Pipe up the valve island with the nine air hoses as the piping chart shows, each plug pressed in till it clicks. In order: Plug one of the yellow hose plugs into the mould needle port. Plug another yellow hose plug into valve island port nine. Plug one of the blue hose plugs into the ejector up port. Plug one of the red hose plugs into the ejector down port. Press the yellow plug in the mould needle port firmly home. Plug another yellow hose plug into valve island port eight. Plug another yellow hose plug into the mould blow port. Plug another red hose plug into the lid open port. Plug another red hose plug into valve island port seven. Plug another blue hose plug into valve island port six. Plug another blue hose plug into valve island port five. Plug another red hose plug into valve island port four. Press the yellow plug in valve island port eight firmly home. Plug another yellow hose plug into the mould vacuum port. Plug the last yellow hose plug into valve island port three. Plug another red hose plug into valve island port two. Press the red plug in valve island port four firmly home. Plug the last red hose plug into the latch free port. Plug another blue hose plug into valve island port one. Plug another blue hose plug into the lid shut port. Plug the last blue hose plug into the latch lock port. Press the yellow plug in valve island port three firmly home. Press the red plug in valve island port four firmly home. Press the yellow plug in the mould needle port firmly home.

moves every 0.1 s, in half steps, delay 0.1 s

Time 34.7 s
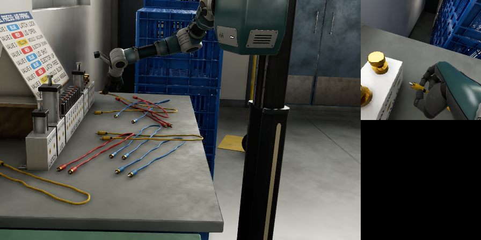C516 R416613727464593493508510599002t518534607i519557609m507546562r490543555l478542550e512542712

R500498498500492496500
R498496498498484490500
R496496498499480488500
R496496500501482488500
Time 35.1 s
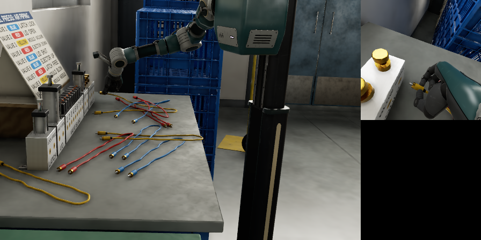C516 R416613727467594491503511599002t518534607i519557609m507546562r490543555l478542550e512541712

R500498500500488492500
hold
R502498498
hold
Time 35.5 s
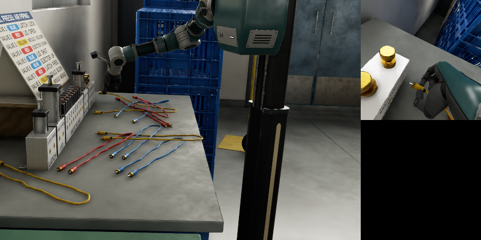C516 R416613727473596488495511599002t518534607i519557609m507546562r490543555l478542550e510539713

R502498498
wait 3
R494496498502502500500
R488494497502502498500
R482494497
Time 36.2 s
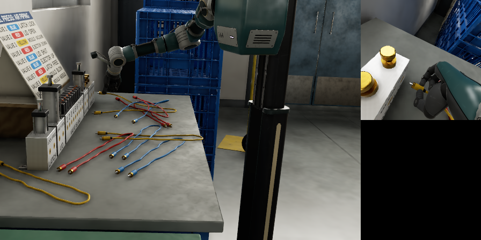C516 R415613727473596489495511599002t518534607i519557609m507546562r490543555l478542550e510540713

R484496497
R486498497
R490498498
R490498498
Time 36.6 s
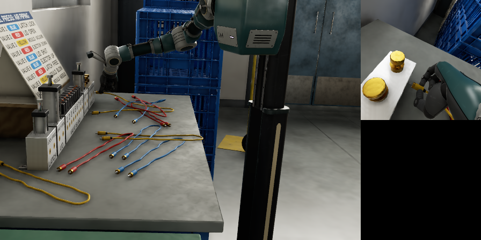C516 R412613727474596489496510599002t518534607i519557609m507546562r490543555l478542550e506541711

R490496496t501515492i503484488m500500501r500500501l501500501
Rt502518490i504482486
Rt503520488i505479484
R496496496500500500500t503523486i505477481
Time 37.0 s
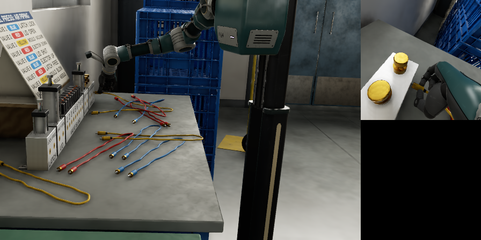C516 R410613727474596489496510599002t517534607i519557609m507546562r490543556l478542551e505542710

Rt504525483i506476479
Rt504528480i507474476
Rt504527481
hold
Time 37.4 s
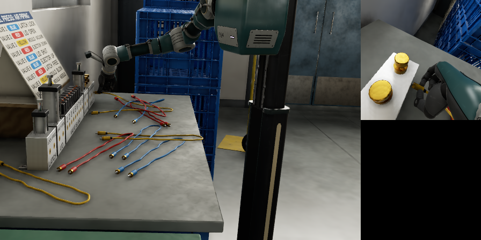C516 R410613727475596489496510599002t517535607i518557609m507546563r490543556l478542551e505542710

hold
hold
R492496498
R486496495
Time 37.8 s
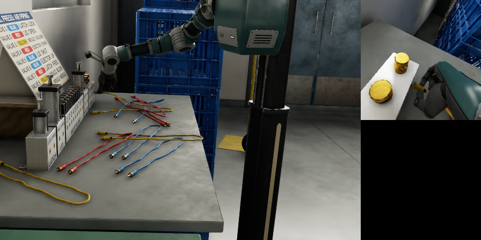C516 R410613726475596489496510599002t517535607i518557609m507546563r490543556l478542551e504542710

R480494493
R478494493
R476492495
R476492495
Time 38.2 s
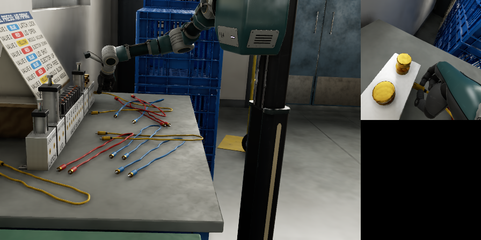C516 R409613726475596490497510599001t516535606i518557609m507546563r490543556l478542551e503543708

Rt506526480i507474478
R488494493
R496494496
R502494498
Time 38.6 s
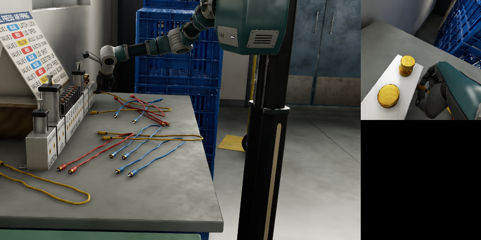C516 R408613727475596490497510599001t515536606i518558609m507546563r490543556l478542551e502544708

R504494498
hold
hold
hold
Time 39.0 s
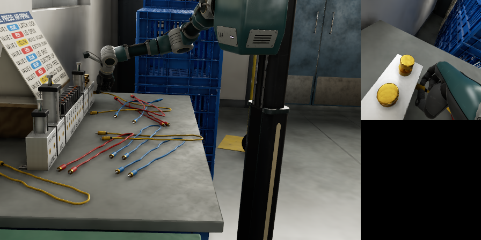C516 R408613726475596489496510599001t516536606i518558609m507546563r490543556l478542551e503543708

hold
hold
hold
Rt504521486i505478484
Rt502508496i502491496
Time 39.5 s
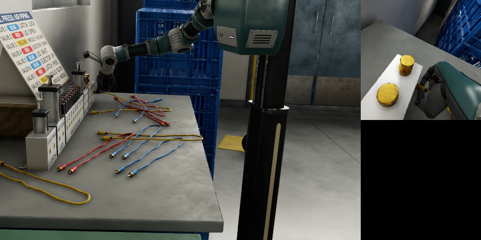C516 R408613727475596489496510599001t516536606i518558609m507546563r490543556l478542551e503543708

R502492498t500499500i500501500
R504488498t500499500
R512472501t500498499i499502499e507474516
R524456497500498502500t500497499i500502499
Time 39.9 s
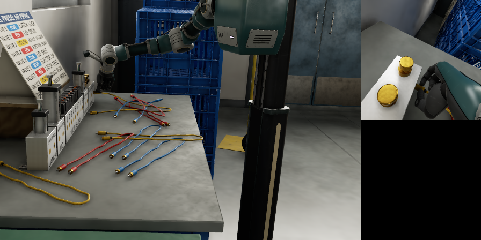C516 R408611726474596489496510599003t516535606i518560610m507546563r490543556l478542551e503542709

R534450466502492506500t500494500i499505499m500499502r500499501l500499501
R538464426504482508500t500493501i499507500m500498506r500500503l500500503
R535486392505476512500t501495501i499505500m500498507r500499504l500499504
R530504379505472514500i500503499m500499507r500499503l501498506e530516501
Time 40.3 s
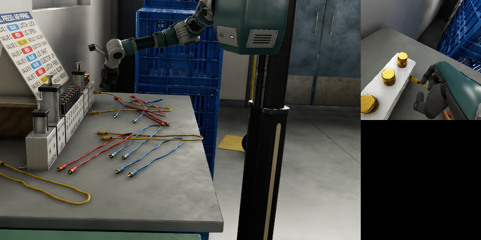C516 R414603717471595489488508599011t516529606i517565609m507544566r490543558l478542553e509535715

R528518375505472514500m500500506r500497504e522524495
R526522379503472514500i500500499r500498504l500499502
R523524389501474512500r500499505l500500502
R521524405501478512500r500500502
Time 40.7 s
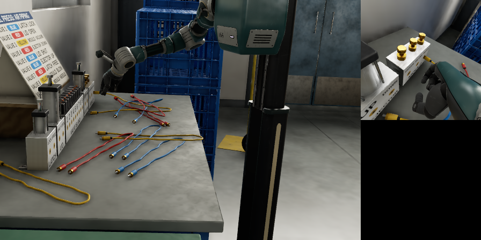C516 R419607693464592486469503595013t517527606i517567608m507543573r490540563l478540558e514539714

R515532433502484508500m500500501r500500502
R510538458500490506500l501499501e507528484
R505526482
hold
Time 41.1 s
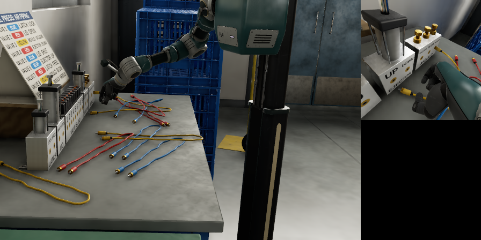C516 R421613681461590483460500591013t517527606i517566607m507543574r490540566l479539559e517547710

R502500498
hold
hold
R490512494500498500500
R477526487500496498500
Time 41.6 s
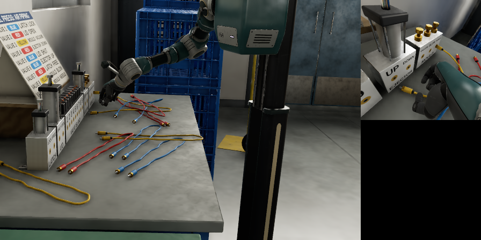C516 R421614680461590482459500591013t517527606i517566607m507543574r490540566l479539560e517548710

R471538483500496498500
R475540485502496500500
R486538491
R494532496
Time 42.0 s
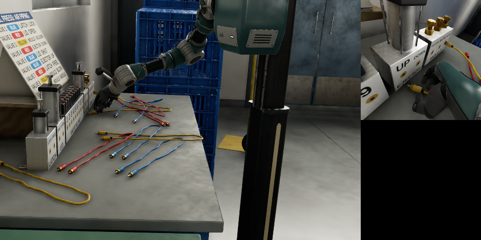C516 R415621678462591482457500590013t517527606i517566607m507543574r490540566l479539560e514554705

R500518498500500500500
hold
hold
Rt500500501
hold
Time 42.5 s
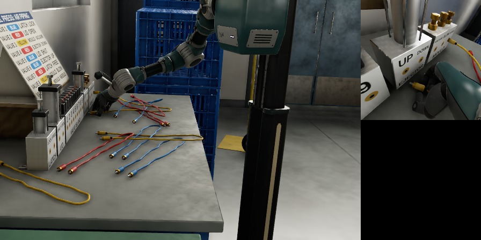C516 R415624677462591482456500590012t517528606i517566607m507543574r490540566l479539560e513556702

hold
Rt500499501i500500501
hold
hold
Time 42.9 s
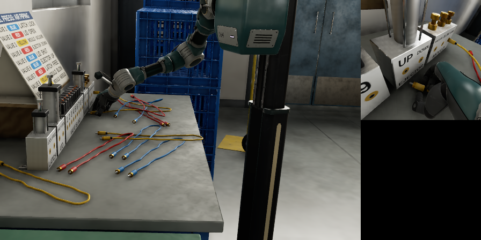C516 R415624677462591482456500590012t517528606i517566608m507543574r490540566l479539560e513556702

Rt500504500i500495500
hold
hold
Rt500503500i501495500
